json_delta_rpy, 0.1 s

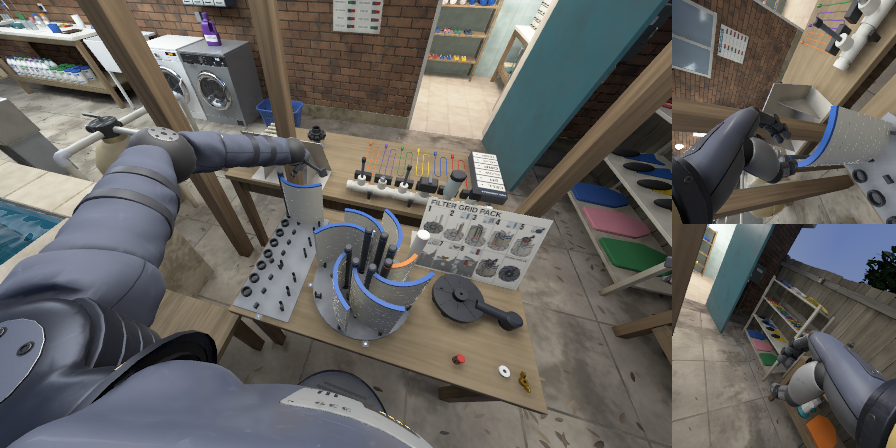R 614 -681 1093, 45 -21 -87, 70 -52 49, 34, tips 15 22 124, 23 72 126, 6 72 125, -10 40 66, -21 39 59. L 732 377 1055, 10 45 -89, -100 6 -8, 34, tips 15 -22 124, 24 -71 126, 6 -71 126, -10 -40 66, -22 -39 59. Base. Head 18 51. Camera 122 24 1585, 60 19 -78, 31 -95 0

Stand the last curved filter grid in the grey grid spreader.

{"left": {"position": {"x": -0.5, "y": 7.6, "z": -13.6}, "rotation": {"roll": 0.4, "pitch": 1.2, "yaw": -0.2}}}
